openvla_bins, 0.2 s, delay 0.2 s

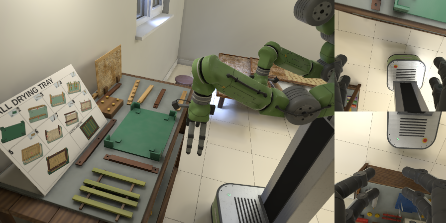R 433 -58 1118, -10 82 56, 0 57 -82, 40, tips 18 -30 147, 18 26 147, -18 26 147, -18 -26 147. L 93 87 773, -10 82 56, 7 -56 83, 126, tips 18 74 147, 18 -74 147, -18 -74 147, -18 74 147. Base. Camera 665, 10 -82 -56

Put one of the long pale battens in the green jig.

128 128 128 128 128 128 61 128 129 128 128 132 130 128 132 130 128 124 130 128 128 128 128 128 128 255 128 128 128 128 128 128 128 128 128 128 128 128 128 128 128
